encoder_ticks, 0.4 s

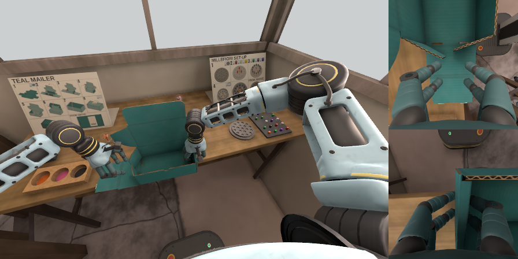R joints 108 28 -127 106 100 -60 -18, 437 -108 832, 0 0 -100, 4 100 0, 3, tips 19 -1 128, 19 18 128, -19 18 128, -19 -2 128. L joints 65 60 -71 107 90 -82 40, 452 205 868, -3 -27 -96, -100 8 1, 41, tips 18 29 131, 19 -29 131, -19 -29 131, -19 29 131. Torso joints 650. Base. Camera 131 -20 1351, 66 -18 -73, -26 -97 0
3282,2371,608,3250,3183,1367,1839,3,19,-1,128,19,18,128,-19,18,128,-19,-2,128,2792,2726,1245,3266,3068,1118,2501,41,18,29,131,19,-29,131,-19,-29,131,-19,29,131,650,0,0,2048

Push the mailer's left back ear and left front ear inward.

3282,2371,608,3250,3182,1368,1840,0,19,13,120,19,-6,116,-19,-6,116,-19,19,115,2830,2579,1191,3268,2969,1073,2685,42,18,29,131,19,-29,132,-19,-29,131,-19,29,131,650,0,0,2048
